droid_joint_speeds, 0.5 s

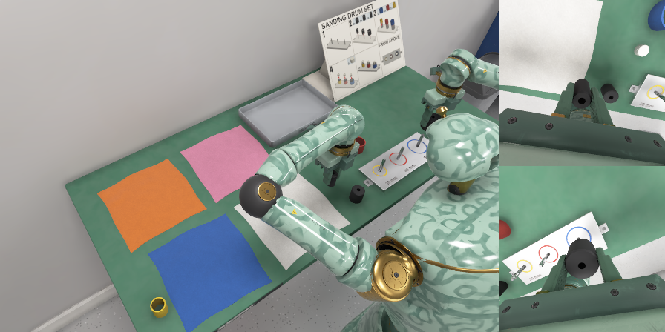R joints 140 74 -92 125 -118 136 -162, 421 -329 128, 0 0 -100, -25 -97 0, 46. L joints 137 32 -89 118 154 -113 124, 435 98 128, -1 0 -100, 0 -100 0, 26. Torso joints 130. Base. Camera 27 676 958, 53 -38 -76, -58 -82 0

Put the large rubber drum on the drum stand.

[-0.11, 0.01, 0.02, 0.07, 0.03, -0.13, 0.14, 0.67, 0.00, 0.00, 0.00, 0.00, 0.00, 0.00, 0.00, 1.00, 0.000, 0.000, 0.001, 0.000]
